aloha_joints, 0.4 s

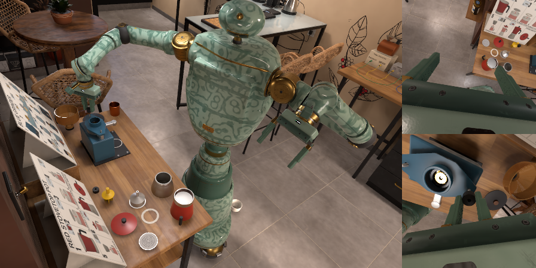R joints 67 82 -75 98 114 -95 -153, 388 -499 209, 0 0 -100, 29 -96 0, 25. L joints 9 79 31 136 123 -103 -119, 378 342 463, 62 -22 -75, -29 -96 4, 110. Torso joints 419. Base. Camera 1052 425 1005, -69 -35 -63, -54 83 14
[0.161, 1.378, 0.533, 2.373, 2.147, -1.804, -2.084, 1.00, 1.171, 1.438, -1.311, 1.711, 1.983, -1.657, -2.667, 0.23, 0.419, 0.000, 0.000, 0.000]

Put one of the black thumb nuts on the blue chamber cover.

[0.161, 1.378, 0.533, 2.373, 2.147, -1.803, -2.084, 1.00, 1.162, 1.435, -1.313, 1.708, 1.972, -1.641, -2.675, 0.14, 0.419, 0.000, 0.000, 0.000]
